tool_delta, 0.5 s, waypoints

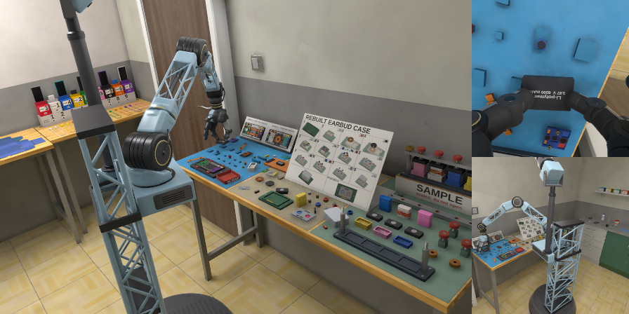R -176 779 2035, 0 100 0, -77 0 64, 40, tips 0 -33 176, 30 97 175, 0 31 178, -30 97 175. Camera 851, -5 41 91, 99 12 0

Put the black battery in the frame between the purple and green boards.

R623437488500500512485t500505499i500498501m500491497r500498501
